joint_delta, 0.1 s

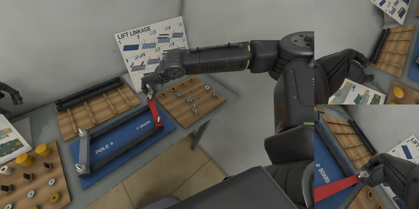R joints 102 52 -112 112 72 -43 34, 527 -142 118, 0 0 -100, 82 57 0, 16, tips 12 24 105, 20 53 105, 4 54 105, -9 36 47, -18 35 43. L joints 128 70 -123 112 88 -54 24, 516 289 224, 0 0 -100, -95 32 0, 27, tips 12 -19 105, 20 -59 105, 6 -59 106, -8 -34 55, -17 -32 50. Torso joints 654. Base. Head -20 50. Camera 126 -26 540, 60 -22 -77, -34 -94 0

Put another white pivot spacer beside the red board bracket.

R475493482492460527522485t501510498i499495499m500494498r500500500l500500500 L500500500500500501500499t500500500m500501500r500500499l500500500
